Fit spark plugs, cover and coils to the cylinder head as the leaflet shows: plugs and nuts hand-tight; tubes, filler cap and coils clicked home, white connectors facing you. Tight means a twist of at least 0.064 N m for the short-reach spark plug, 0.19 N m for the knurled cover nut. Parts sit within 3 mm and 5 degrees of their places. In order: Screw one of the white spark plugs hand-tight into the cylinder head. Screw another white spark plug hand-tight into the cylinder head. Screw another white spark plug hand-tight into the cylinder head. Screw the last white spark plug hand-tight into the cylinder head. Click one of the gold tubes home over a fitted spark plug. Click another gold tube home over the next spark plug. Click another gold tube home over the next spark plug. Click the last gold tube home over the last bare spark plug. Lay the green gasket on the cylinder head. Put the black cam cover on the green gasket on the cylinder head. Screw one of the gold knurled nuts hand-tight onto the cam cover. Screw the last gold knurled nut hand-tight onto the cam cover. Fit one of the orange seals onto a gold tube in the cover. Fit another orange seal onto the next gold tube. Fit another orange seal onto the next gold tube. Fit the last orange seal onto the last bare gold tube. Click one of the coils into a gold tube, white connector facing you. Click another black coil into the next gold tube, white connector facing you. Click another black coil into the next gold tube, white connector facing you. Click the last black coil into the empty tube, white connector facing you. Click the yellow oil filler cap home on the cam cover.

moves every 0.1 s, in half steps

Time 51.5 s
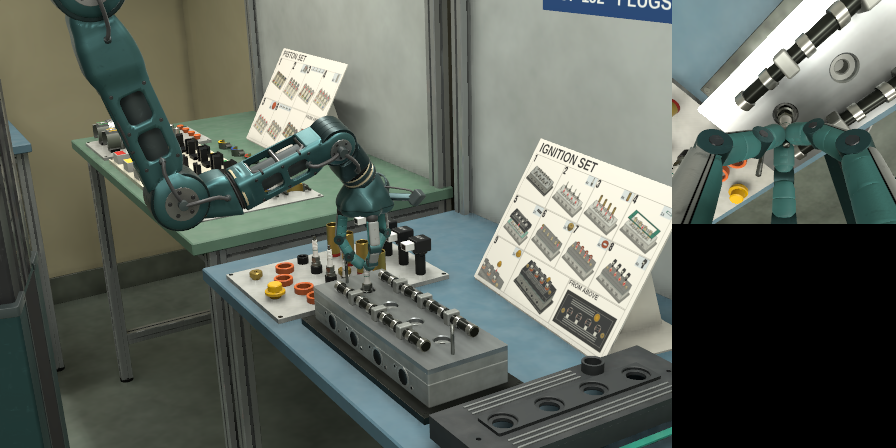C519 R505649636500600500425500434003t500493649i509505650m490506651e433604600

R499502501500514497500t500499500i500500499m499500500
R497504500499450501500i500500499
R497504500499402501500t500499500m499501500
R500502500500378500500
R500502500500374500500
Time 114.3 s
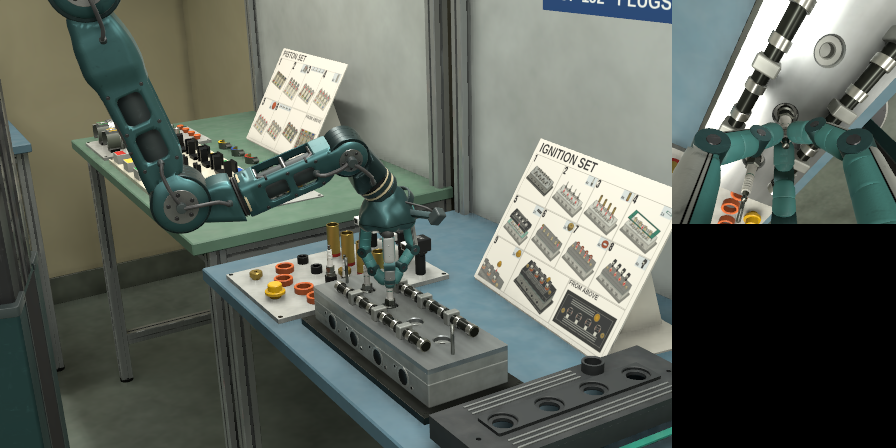C519 R514650618500600500413500451005t500490650i510506650m490505651e434604596

R499498501500496500500t500503498i494496496m506496496
R499498501500486500500t500499500i499500500m501500500
R499500501500456500500i501500500m499500500
R500500500499424501500
R500500500499408501500
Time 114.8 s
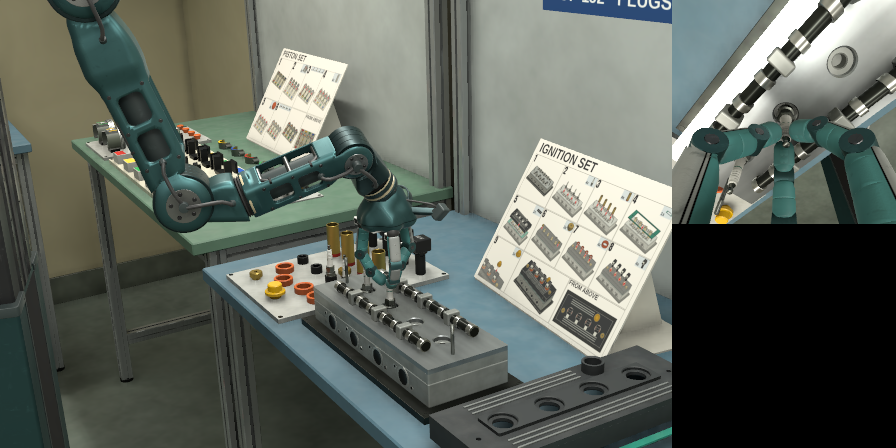C519 R513650618500600500431500428009t500489650i512507651m490506651e437603596

R501500499500406500500
R501500499501406501500
R501500501501412501500t500496502i502501501m499501501
R501500501500446500500t500506497i490494494m511494494
R500500500500484500500t500516491i478487485m523487484
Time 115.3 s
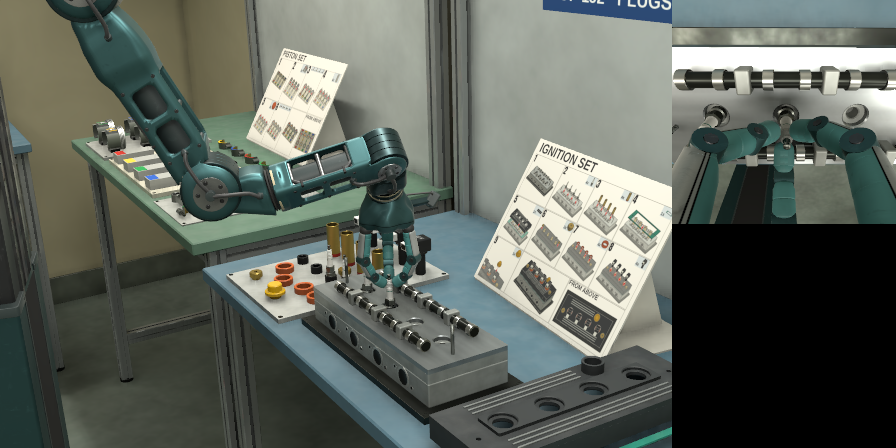C519 R513650618500600500498500400009t500488651i512507650m489506651e447599595

R500500500500504500500t500522485i471483477m530483475
R500498500500512500500t500517489i475486481m526485479
R501498499500542500500t500511494i481489488m520489486
R501498499500574500500i481489487
R500498500500590500500
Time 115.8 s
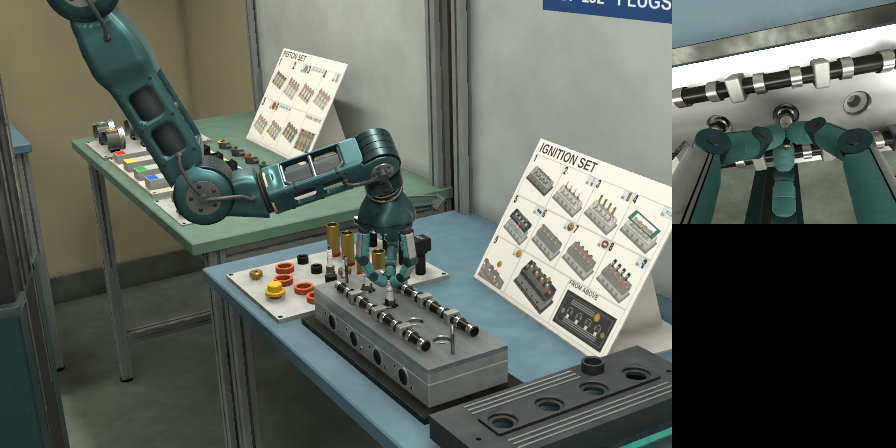C519 R513650618499600500470500405004t500492649i510506650m490505651e443601595

R500498500499594499500
R499498499499596499500t500512493i479488485m522488484
R499498499501588499500t500510495i483490489m518490488
R497500500501552499500t500503498i494497497m507496496
R497502500499514499500t500499500i501500500m499500500
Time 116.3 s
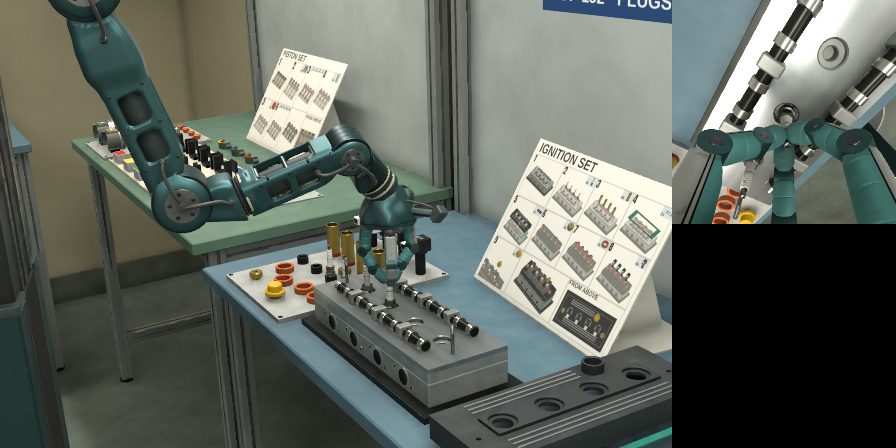C519 R514649618500600501414500449003t500493649i510506650m491505651e435603596

Rt500498500i502501500
R497504500499496501500t500497500i502501500m498501500
R497504500t500497500i502501500m498501500
Rt500495500i504502500m496502500
hold
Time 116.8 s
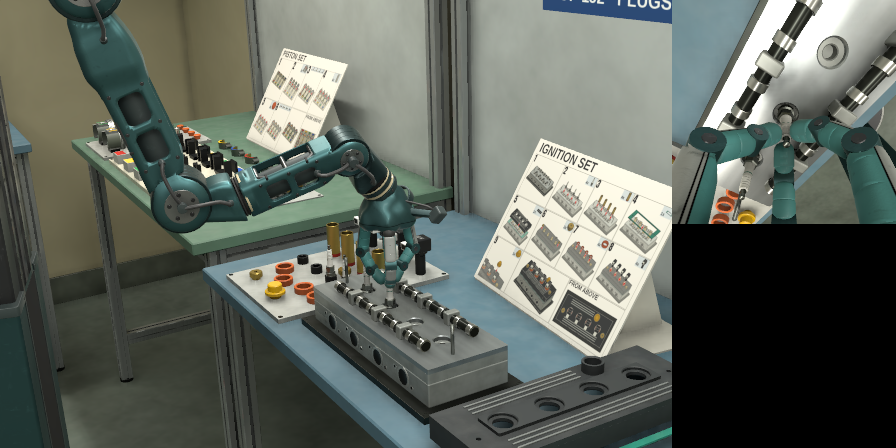C519 R513650618500600500415500448011t500488649i513508650m488507651e435604596

hold
R500480500t500496502i502501501m497502501
R499458504500498500500t500495503i502501502m497502501
R491446530500488500500t500495503i502501502m497502501
R478452559500476500500t500496502
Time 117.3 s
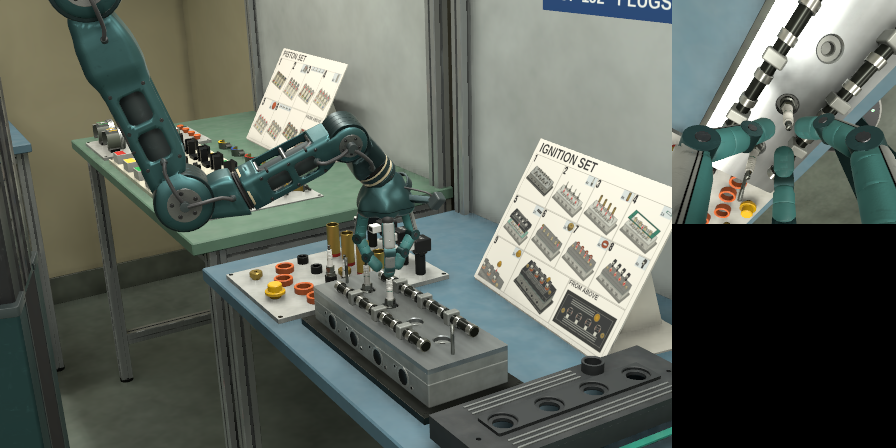C519 R513643620500600500416500445022t500481652i517510652m483510652e436603597

R468466587499468501500i501501501
R463484605499470501500
R459500615500472500500
R456514612501472501500
R456520609501472501500
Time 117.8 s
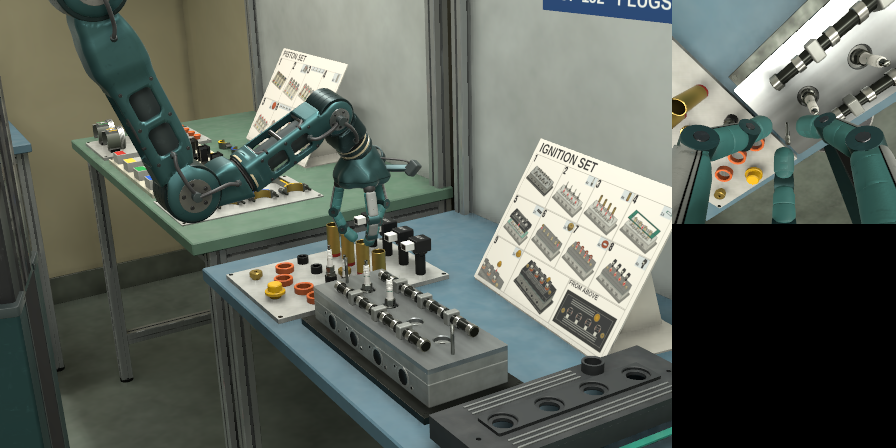C519 R503640647500600499434499425025t500479652i518511653m482510652e436602605

R456522609501472501500
R454524611503472500500
R454526608503474500500
R456526603503474500500
R460524596503474500500
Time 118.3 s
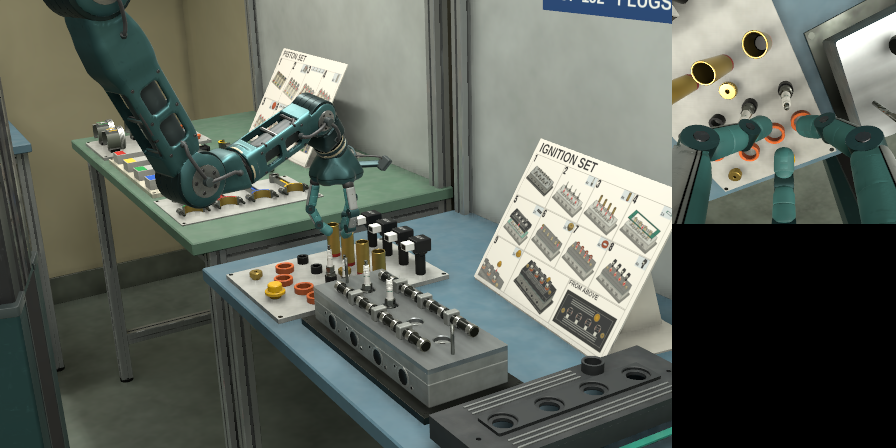C519 R492646675500600499454499411025t500479652i518511653m482510652e436600615

R470520573503478500500
R482514543501484501500
R491508519501490501500
hold
hold
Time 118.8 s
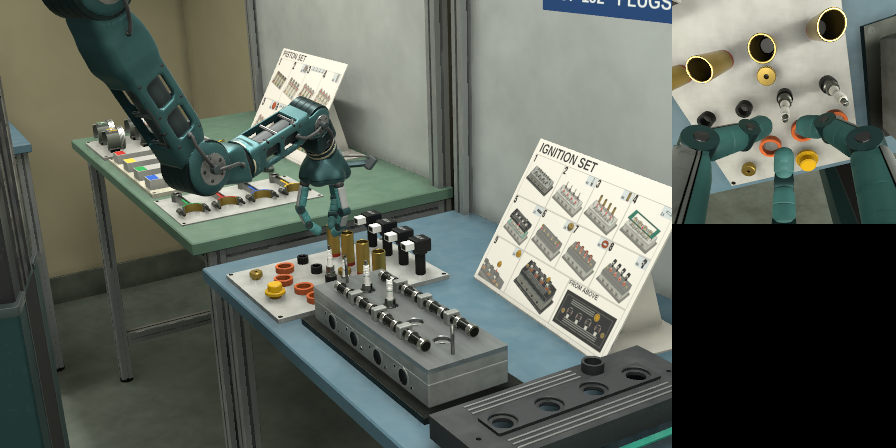C519 R487649686500600500466500406025t500479652i518511653m482510652e438597621

hold
hold
R501518499
R501536499
R500546497
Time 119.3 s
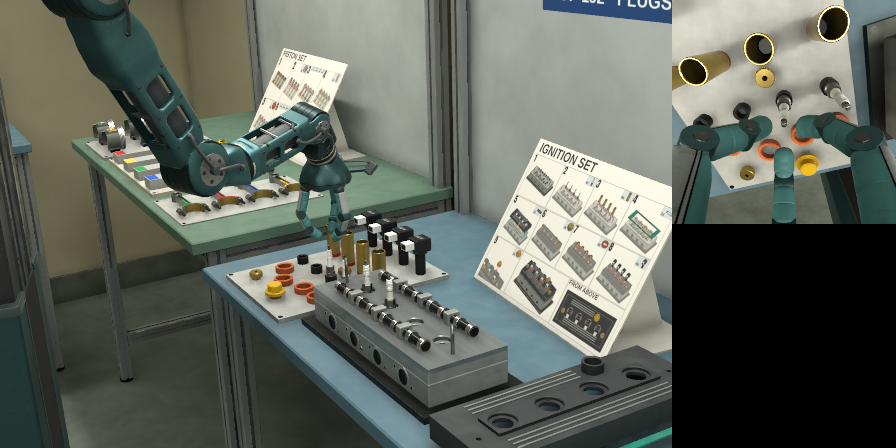C519 R487653686499600500466500406025t500479652i518511653m482510652e437598620

R500544500500500497500t500503500i497498500m501499501
R500542500t500505500i495497500m503498501
R500536500t500505500m504498500
R500522500t500505500i495497500m505497500
Rt500505500i495497500m505497500
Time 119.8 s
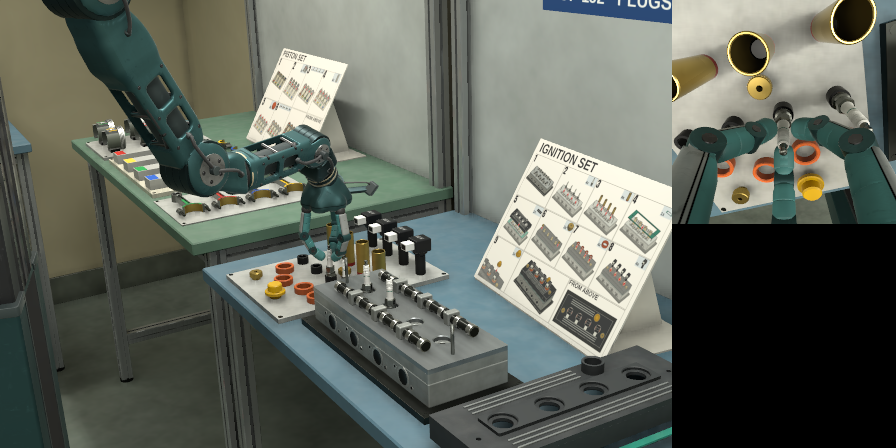C519 R487663686500600500466500406015t500485653i513508653m486508653e437598620

Rt500505500i495497500m505497500
Rt500505500i495497500m505497500
Rt500501500m501499500
Rt500506497i492495495m509495495
R500498500t500512493i485491489m516490489
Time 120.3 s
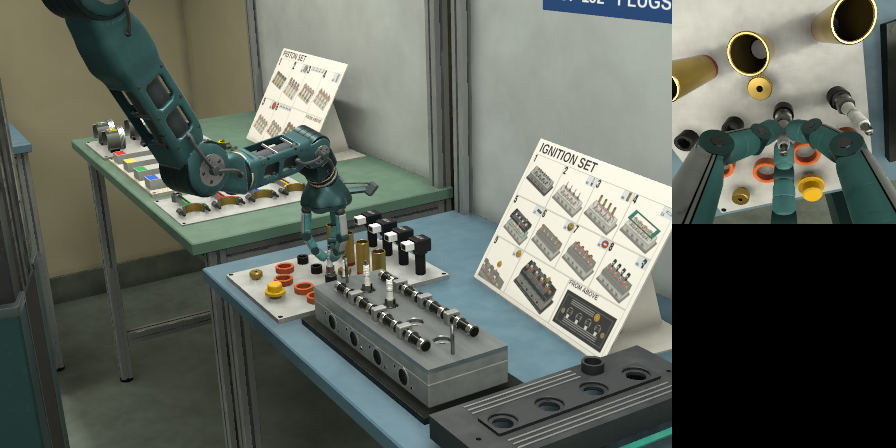C519 R487663686501600500466500406007t500488653i509505654m489506654e437598620

R500478500
R501452499i486492491
R508424486501492501500
R517406470501486501500
R533406446500482500500i485492490
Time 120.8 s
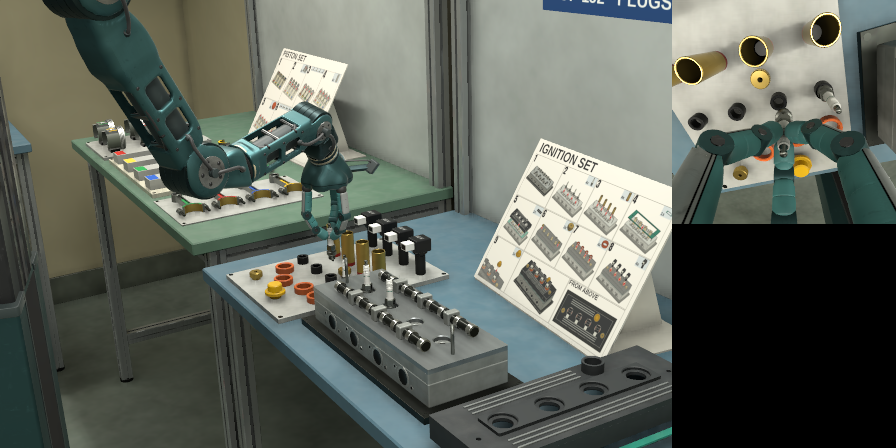C519 R489648683500600501471501404005t500490652i509505652m490506653e438598619

R545420425499482501500t500513493i483490489m517490489
R555446406499482501500t500515492i482489488m519489487
R557466395499482501500t500515491i481489487m520488486
R557482389497482500500
R555488388497482500500
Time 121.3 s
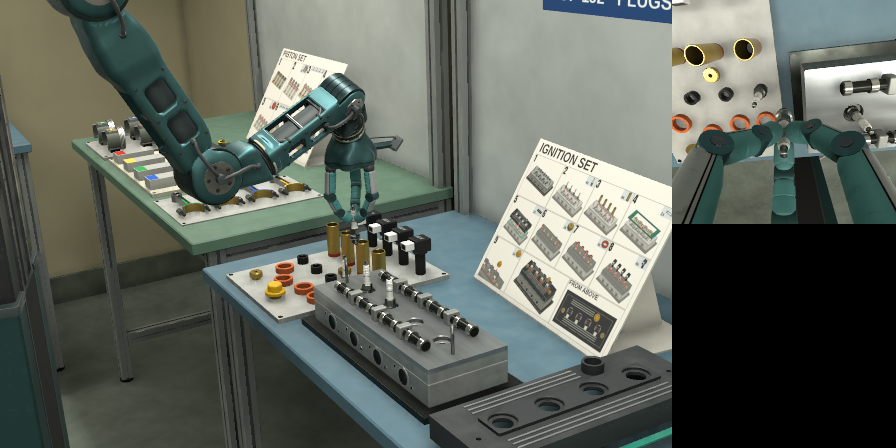C519 R502635659500600500486501401005t500490652i509505652m490506652e444598610

R555494388497482500500
R553496388497482500500
R551498386499484499500t500510494i487492491m514491491
R550498385500484500500
R547502385499484499500t500510495
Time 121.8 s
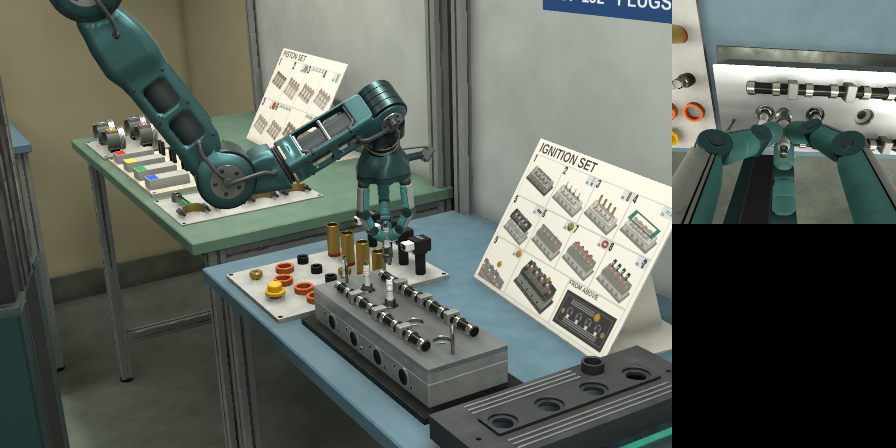C519 R515634629501600500502500400005t500489652i509505652m490506652e453596600

R543510387499482499500t500511494i486492491m515491490
R533524388499482499500t500511495i487492492m514491491
R523534399499480501500
R513530425499482501500t500512494i485491491m516490490
R505520453499484501500t500514492i483490488m518489488
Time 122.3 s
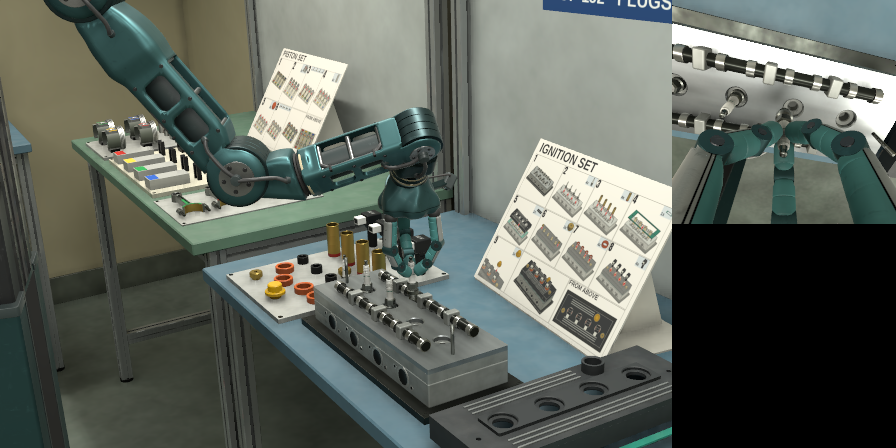C519 R522640603501600501518500402005t500489652i509505652m490506652e460592589

R501510479499490501500t500515491i481489487m520488486
hold
hold
R500498500t500510495i487492492m514491491
R500502500m514491491
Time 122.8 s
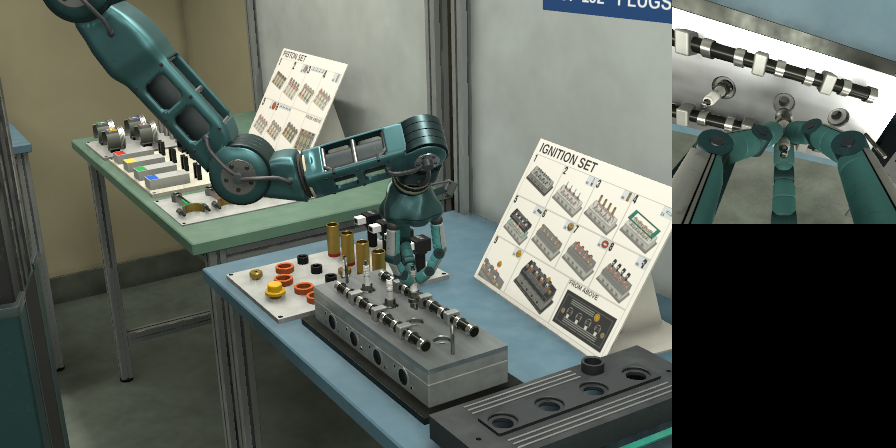C519 R522641600500600500523500403005t500490652i509505652m490506652e461591588

R500514500m514491491
R501526501499500501500m514491491
R501528501
R501522501
R499520501
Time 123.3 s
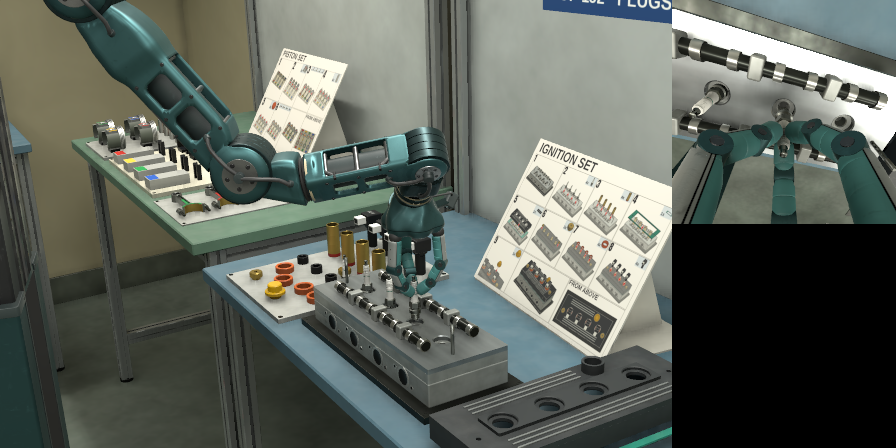C519 R523647600500600499523499403005t500489652i509505652m490506652e461591588

R499518501
R500518500
R500516500
R500510500501504499500
R500502500501516499500
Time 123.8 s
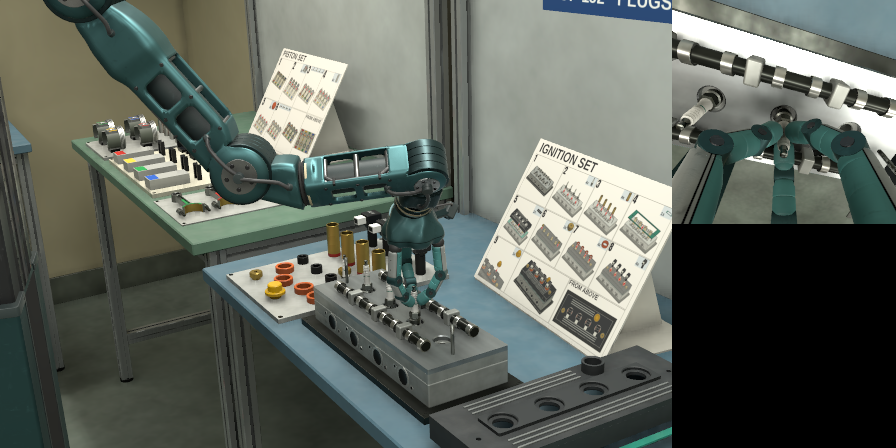C519 R523651600500600500522500402005t500489652i509505652m490506652e461591588

R500502500500550500500t500512493i485491490m516490489
R500502500500584500500t500513493i484490490m517489489
R499502499500600500500t500514493i483490489m518489488
R499502499500606500500t500515491i481489487m520488486
R500502500499606499500m520488486
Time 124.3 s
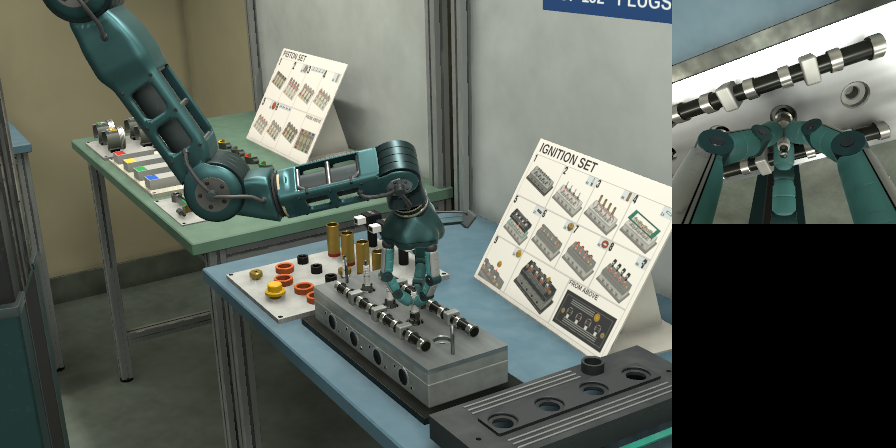C519 R523651600499600500455499411005t500490652i509505652m490506652e449598589

R499502501500606497500m520488486
R499502501500606497500t500515492m520488487
R499502501501598499500
R500500503501564499500
hold
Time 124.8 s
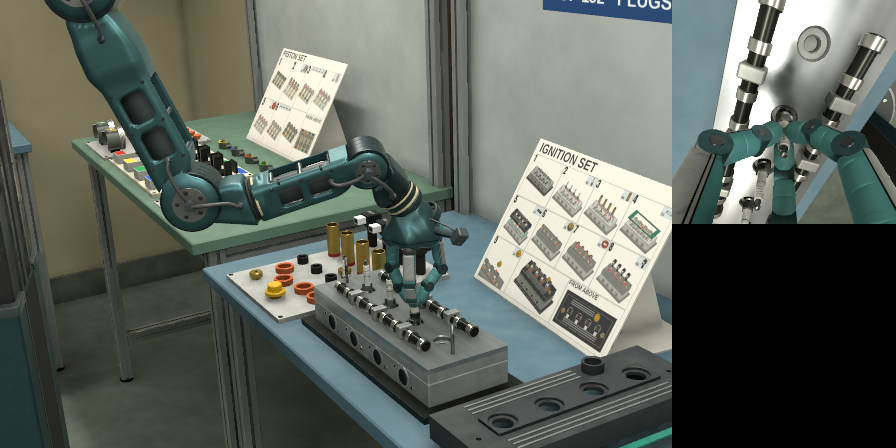C519 R523651600500600500404500473005t500490652i509505652m490506652e440602593

hold
hold
R500498503499496501500t500508496i490494494m510493494
R500494503499484501500t500501500i499500500m501500500
R499494501499444501500t500499500i501500500m499500500
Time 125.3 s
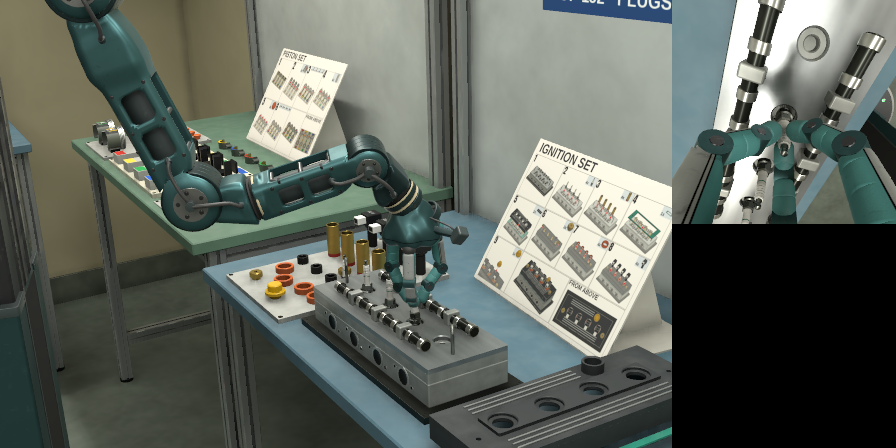C519 R523650600500600500406499467007t500489653i510506653m489506653e440602593

R500496500500406500500t500499500i501500500m499501500
R500498500500384500500t500498499i501500499m498501499
R501498499500380500500t500498499i501501499m498501499
R501498499501380501500t500498499m498501500
R503500500501380501500t500499500
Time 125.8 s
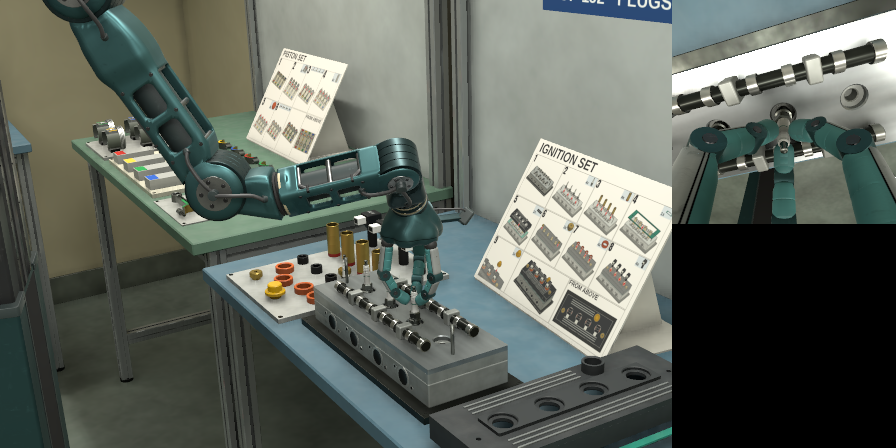C519 R522650600500600499480499402012t500485652i512507652m487507652e451597589

R503500500501380501500i501501500
R501500501501388501500t500501501i498499500m502499500
R500498500501434501500t500501500i498499499m502499499
R500498500500488500500t500505498i493496497m507496497
R500500500500550500500t500501500i501500500m501500500
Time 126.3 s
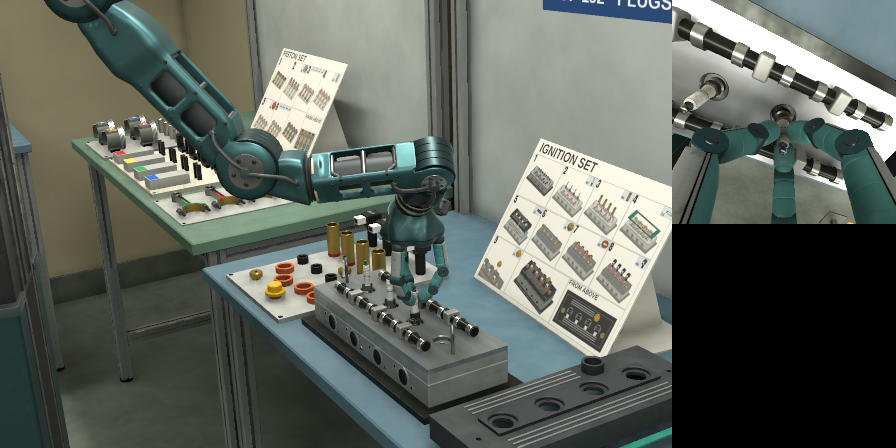C519 R523650600500600500535500406008t500487651i510506651m489506652e463589588

R500500500500594500500t500504499i496498498m505497498
R499500499500616500500t500507497i492495496m510494495
R497500500500620500500t500510495i488493493m513492492
R499500501500620500500t500510494i487493492m514492491
R499500501499620499500t500511494m514492491
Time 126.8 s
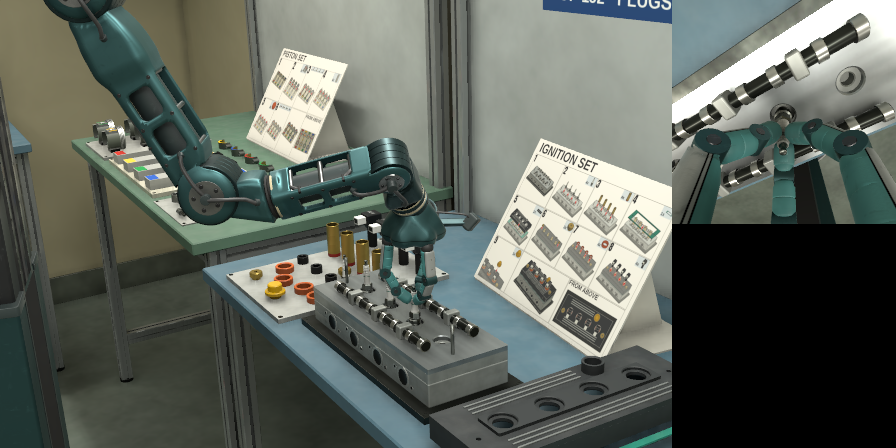C519 R523650600499600500437499422005t500489651i509505651m490506651e448599589

R499498501499620499500
R500498503500612497500t500508496i490494494m510494494
R500498503500568497500t500503499i497498498m504498498
R501498501500512497500t500499500i501500500m499500500
R501498501499450499500t500499500m499501500
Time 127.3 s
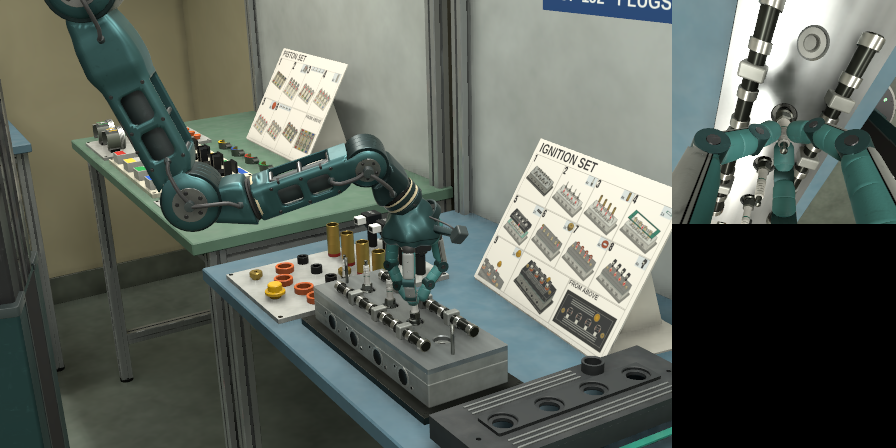C519 R523650600500600501406500467008t500488652i511506651m489506652e440602593

R500500500497406500500t500499500i500500499
R500500500499384501500
R503500500500380500500
R503500500500380500500
R501500499500380500500
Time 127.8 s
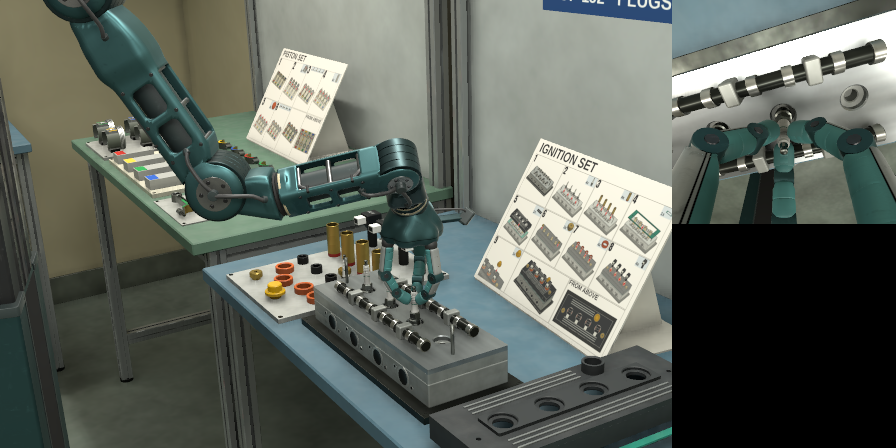C519 R523650600500600499479499402010t500487652i511506651m488507652e451597589

R500500500501378501500
R501498501501388501500t500501501i503502502m498501501
R501498501500432503500t500502499i499500500m503498499
R500498500499488501500t500507497i492496496m509495495
R499500499500550500500t500510495i487493493m514492492
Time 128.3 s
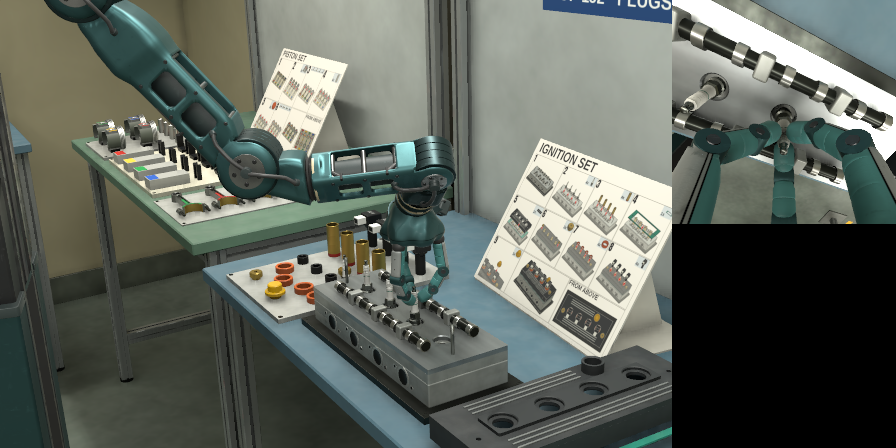C519 R523650600500600499535499406007t500489651i510506650m489506651e463589588

R499500499500594500500t500505498i495497498m508495496
R499500499500616500500t500506497i494497497m509495495
R500500500500620500500t500507496i492495495m510494494
R500500500500622497500t500509495i490494494m511493493
R499500501500620497500t500510495i489493493m513492492
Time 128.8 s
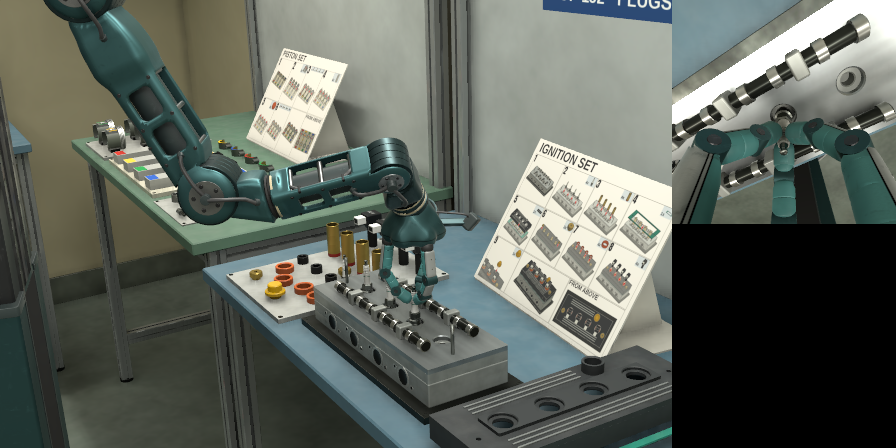C519 R523650600499600500437499422006t500489651i509505650m490506651e448599589

R499498501499620499500t500510495m514492492
R499498501499612499500
R501498501500572497500m513492492
R501498501500528497500
hold
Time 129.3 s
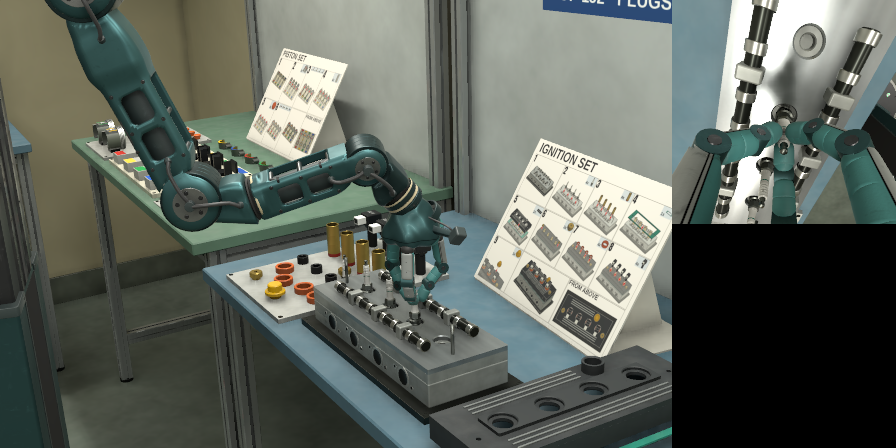C519 R523650600500600501403500476005t500489651i509505650m490506651e440602593

hold
R501498501499494499500t500507496i491494495m510494494
R501498501499482499500t500502499i497498498m503498498
R500498500499444501500t500499500i501500500m499500500
R500500500499406501500t500499500
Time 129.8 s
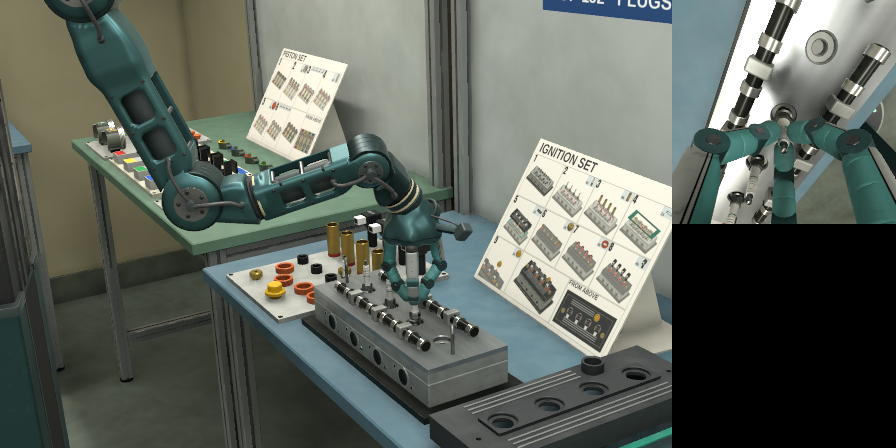C519 R522650600500600500413499451009t500488652i511506651m489506652e441601592

R500500500500384500500t500499500i501500500m499500500
R500500500500380500500
R503500500501380501500
R503500500501380501500i499500499
R503498500501380501500
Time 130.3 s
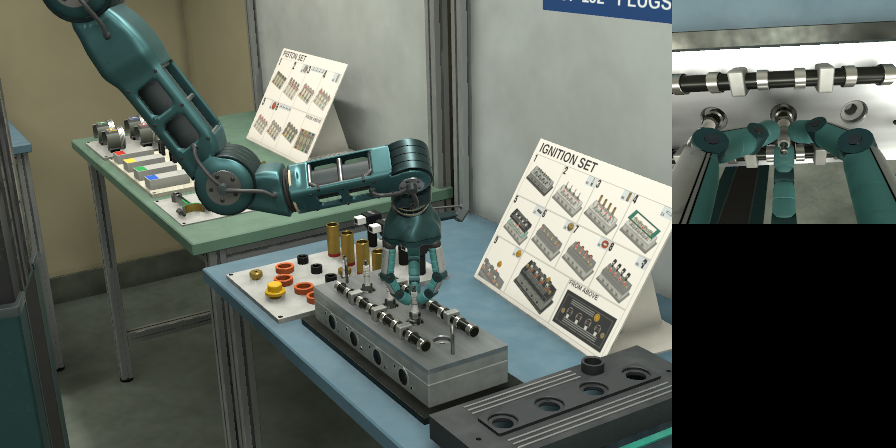C519 R523650600500600499502499400010t500487652i511506651m488507652e455595588

R500498500500390500500t500501501i500500502m501499501
R500498500500434500500t500502501i499500502m502499501
R500500500501488501500
R500500500499550501500t500503498i497498498m505497497
R500500500499594501500t500505497i495497496m508496495
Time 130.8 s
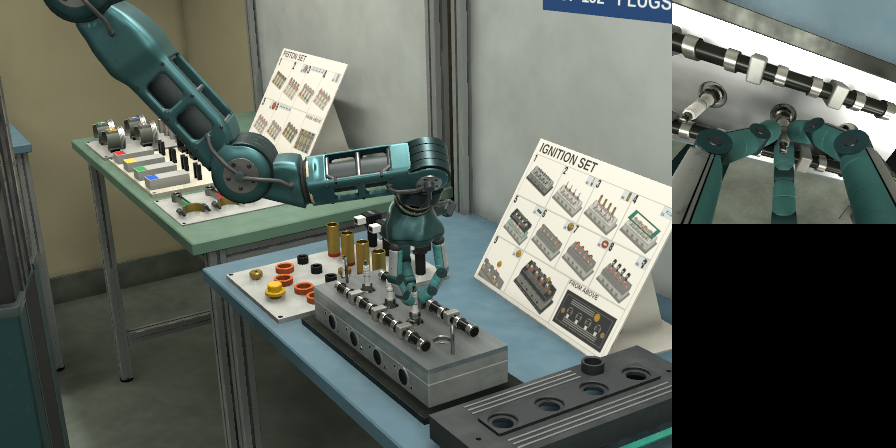C519 R523650600500600499518499402008t500488652i510506652m489506652e462591588

R500500500500616500500t500503498i498499498m505497497
R500500500500620497500t500506498i495497498m507496497
R500500500500620497500t500508496i492496496m509495495
R499500501500620497500t500509496i491495495m512493494
R499500501500620500500t500509495m512493493
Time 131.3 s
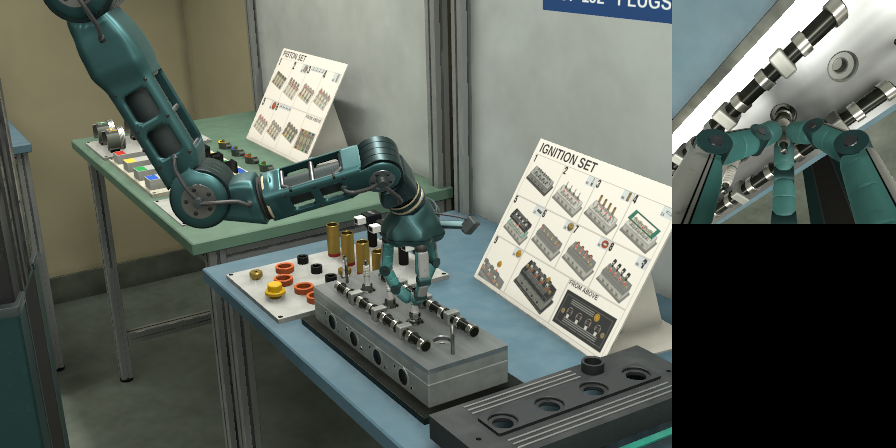C519 R522650600500600499422499438006t500489652i510505651m490506652e445600590

R500498500501610499500t500507497i493496496m509495495
R501498501500566497500t500502499i498499499m503498499
R501498501499512499500t500499500i501500500m499500500
R500500500499450501500t500498500i501501500m499501500
R500500500499406501500t500498500i501501500m498501500
